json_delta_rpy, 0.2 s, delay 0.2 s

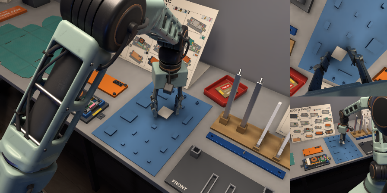R 517 -143 33, 0 0 -100, -50 86 0, 59. Base. Camera -87 -291 671, 68 25 -68, 36 -93 1

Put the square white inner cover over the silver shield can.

{"arm": {"position": {"x": -9.1, "y": 28.4, "z": 21.3}, "rotation": {"roll": 0.1, "pitch": 0.1, "yaw": -0.3}, "grip": 0.36}}
